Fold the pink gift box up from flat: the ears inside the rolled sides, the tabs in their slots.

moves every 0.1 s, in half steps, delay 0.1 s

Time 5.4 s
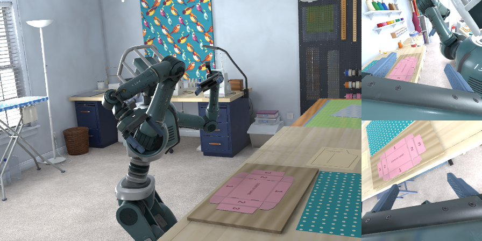C511 R465596637564574480445527421110e486536694 L523569768474512404415543529110e525630851

hold
R500494500 L500496500
R500482500e500482500 L500482500e500482500
R500466500e500464500 L500466500e500466500
R500454500e500456500 L500454500e502454500
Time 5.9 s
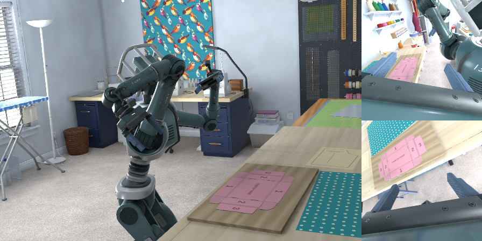C511 R465592637564574480445527421110e486534694 L523566768474512404414543529110e526629851

R500448500e501458504 L500448500e504450499
R500454500e500458502 L500454500e502454500
R500460500e500460500 L500460500e500460500
R500462500e500460498 L500462500e500462500
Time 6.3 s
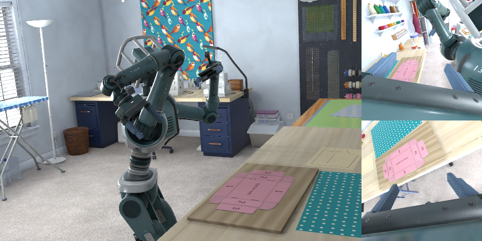C511 R465582637564574480444527421110e487525694 L523556768474512404414543529110e526618851

R500464500e500460498 L500464500e498462500
R500474500e499460494 L500474500e495472503
R500488500e499476496 L500488500
hold
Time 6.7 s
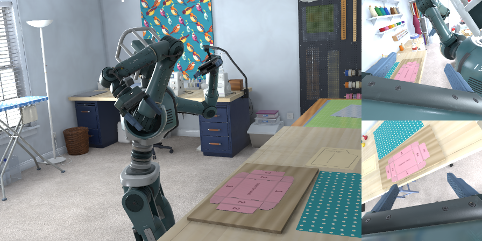C511 R465575637564574480445527421110e487516694 L523549768474512404415543529110e526610851

hold
hold
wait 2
B501497497
R500500500 B504492491
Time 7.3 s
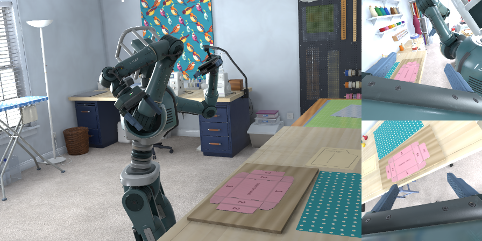C511 R465575637564574480445527421110e486515694 L523549768474512404415543529110e525610851

B506487485
B509482480
B511477475
B512473470
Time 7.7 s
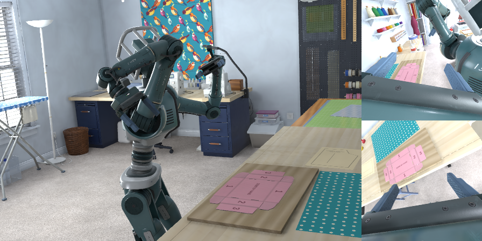C511 R462575631563574478441527424110e486515686 L526549760470512405416543532110e531610842

B513469466
B515467464
B516465462
B516464460
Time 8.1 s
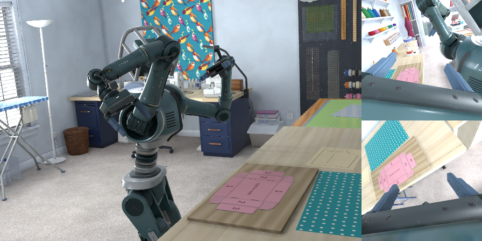C511 R453575616560574471434527430110e483515669 L530549737461512409419543541110e544610819

B515464460
B515464460
B515466463
B514469465
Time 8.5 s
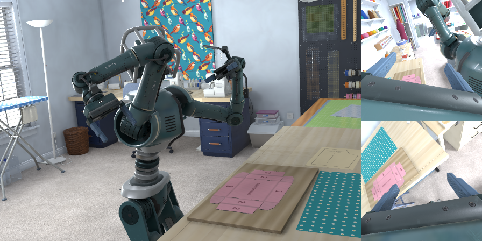C511 R441575600556574464426527439110e477515648 L532549710450512414425543550110e556610790

B513472468
B511476473
B509480478
B507485483
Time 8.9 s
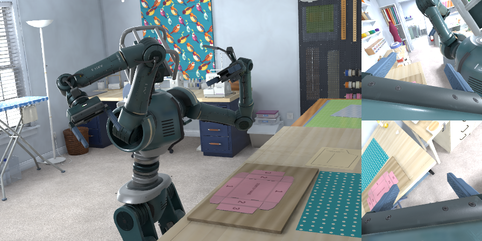C511 R430575587553574459420527446110e470515632 L532549688441512420430543557110e563610766

B505490489
B502495495
hold
hold
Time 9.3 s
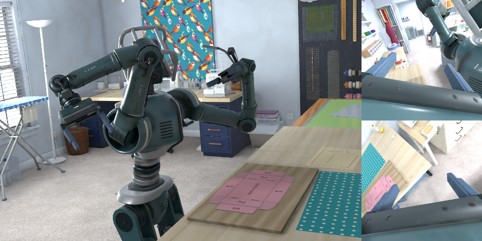C511 R426575583551574457418527449110e467515626 L531549680438512422433543560110e565610756

hold
hold
hold
hold
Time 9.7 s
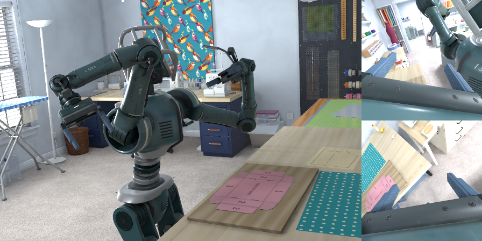C511 R426575583551574457418527449110e467515627 L531549681439512422433543560110e565610756

hold
R488496501506502507460 L502502498502496502460
R474492503512506518460 L505506493506494501460
R462486506518508527460 L506510491509490502460
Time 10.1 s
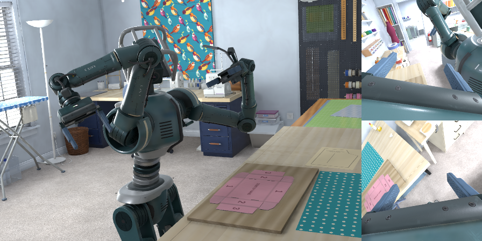C511 R424575583547578458416525451105e468515626 L531549680440513421431542559104e565610757

R455480510522512534460 L510514490511486504460
R450470515527516541460 L512516487513484505460
R449462519530518545460 L514516487516484507460
R455454520530522543460 L516518486516484507460
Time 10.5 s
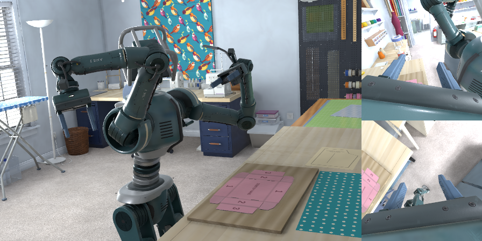C511 R414569586519594471407508464069e475520622 L533552678448519417424534555068e565608760

R462448524528524543460 L516520486514482507460
R469442529526526544460 L516520486514482507460
R478440531526528544460 L516520488514482507460
R488436531524530544463 L516520490514482509464
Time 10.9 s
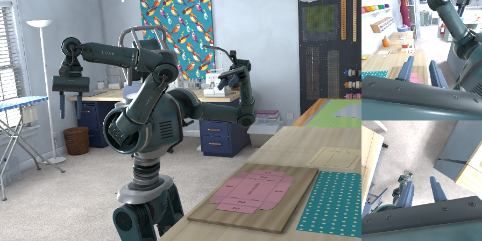C511 R406557592483598491403482481033e482528615 L537557675458525413415524548032e565605764

R496432531521532542500 L516522490514482509500
R507430533519534541500 L518522490514482509500
R515432534517534541500 L518522490514482509500
R526432535517536541500 L516522490512484510500
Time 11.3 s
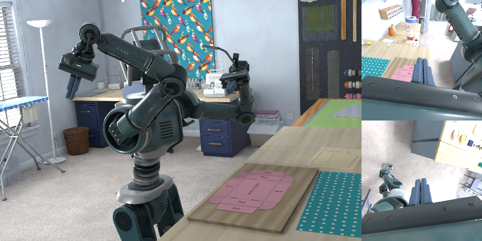C511 R406541600453587514412453500000e489538609 L541561673469532411408513537000e565603768

R536432535513536542500 L517522492513484512500
R546436535511538543500e516556468 L519522492513482512500
R553440536509538543500e511556467 L519524494513482512500
R560444534507538543500e508552472 L517526492513484512500
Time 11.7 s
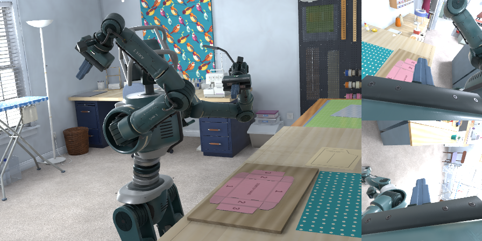C511 R416526608435566538435426517000e493549603 L545566671478539411403502525000e565601770

R569448534503538542500e507552476 L517524494513484512500
R577454535501538543500 L517524494513482512500
R581460536499538543500 L517524494513482512500
R587468535497538542500 L515526495513484514500
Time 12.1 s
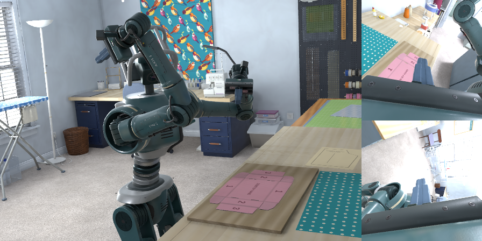C511 R432516615431543558469410530000e495561597 L548572669485546412401491512000e564599771

R593476533495538542500 L517528494513484514500
R595486533493538542500 L517526494511484512500
R599494532491538543500 L515526495511484512500
R601502532487536544500 L513528495513484514500
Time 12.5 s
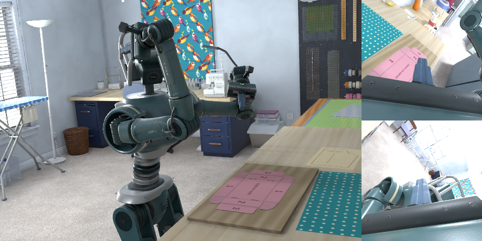C511 R453511623440525576510408538000e495571593 L552578668491552415402480498000e565598771

R601510532486536542500 L513528495513484514500
R603520531484536542500 L516528497511482512500
R602530529483536543500 L514528497511482512500
R598540528480534541500 L511530496513484514500
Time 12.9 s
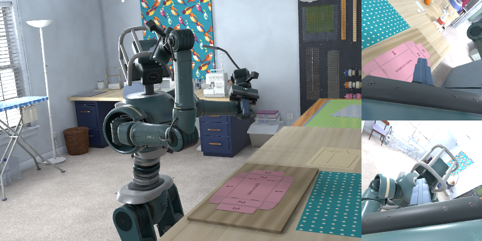C511 R476515629455516588550423540000e493580589 L555584667497559420406472483000e565597771

R596548529480534539500 L513528495513484514500
R596558529478534540500 L511530496513484512500
R594566527476534540500 L512530497513484512500
R585574527474534540500 L510530498513484512500
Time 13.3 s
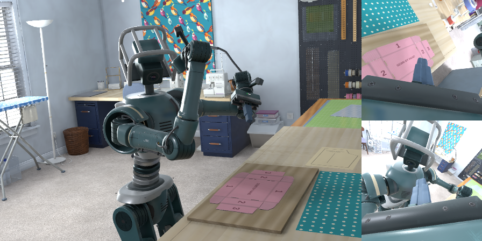C511 R498527636473520594580449533000e490587586 L558591667500567426412465469000e566597769

R581580526471534539500 L510530498513482512500
R576588523471534537500 L510532498513482512500
R568594522469534535500 L510532498513484512500
R561600520466532534500 L508530498515484511500
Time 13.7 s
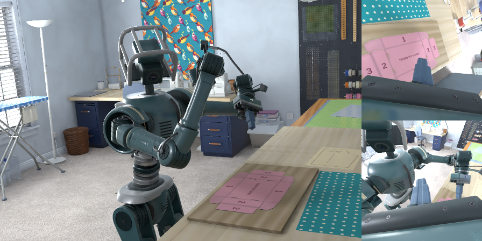C511 R515545641490535593597482517000e486592584 L560598666503574433420461454000e566597767

R555606517464532530500 L506530499515484511500
R546610515463532528500 L508530498514482509500
R540612514461532527500 L508532498514482509500
R531616510458532523500 L506532499514484509500
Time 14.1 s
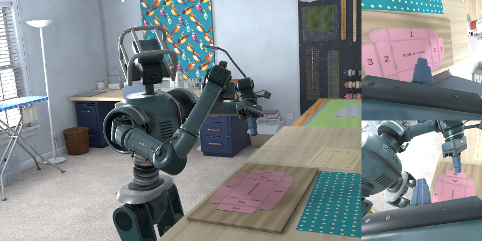C511 R527570644501559581600507494000e482595582 L562605666505581442431461439000e567597763

R522618508455532518500 L504532501514484509500
R511618504453532512500 L504530501514482507500
R503616503453530508500 L504530501516482507500
R494608501451526502500 L502530502515484505500
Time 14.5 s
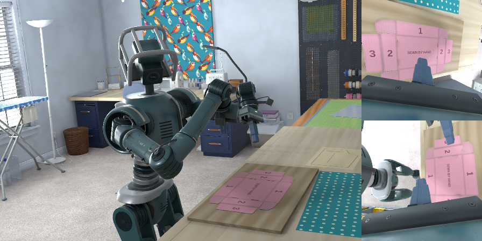C511 R531596646509583555593512466000e479597580 L563612666507587452442464427000e568597760

R488596501454520496500 L502526502513484505500
R482576502461514492500 L503522503511486504500
R478560503469510488500 L502518502509490502500
R480542504477506489500 L502514502507492503500
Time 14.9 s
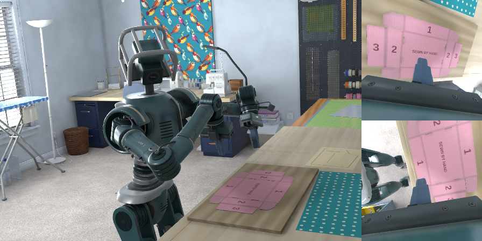C511 R528615646518595524588495452000e478598579 L564617667509592461452470418000e568597756

R486528503484504491500 L500510500507494503500
R492514502491502494500
hold
hold
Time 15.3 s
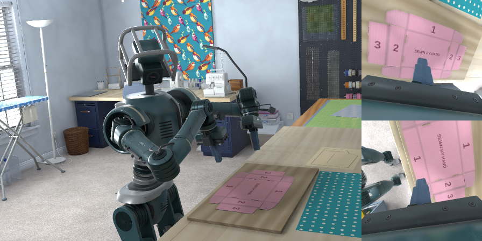C511 R525620647525596514586484451000e477599579 L564619666509593465455473415000e568597754

hold
L502522498498500502500
R500504502500500502500 L503546493497500505500
R500522508497500507500 L504566489496502509500
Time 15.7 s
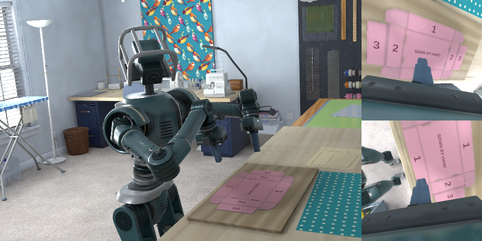C511 R525620647525596514586485451000e477599579 L564622666508593465456471415000e568598754

R497542517494498511500e516496509 L503576485496502511500
R495562524492498518500e523496511 L503582485496502511500
R492574528490498522500e534510525 L503580485496502511500
R491580533491498524500 L504570489496502509500
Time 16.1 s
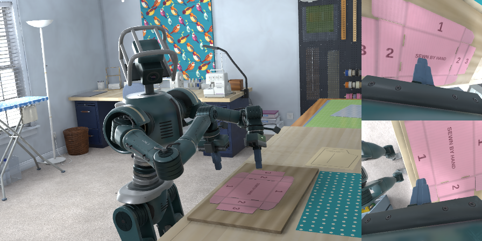C511 R525631651514599509587492452000e481599581 L565639663499593462457466417000e566607756

R492578530490498522500 L502554491497502507500
R493564524492498518500 L501538496
R496546517494498511500 L500526498
R498536509497498507500 L500522500
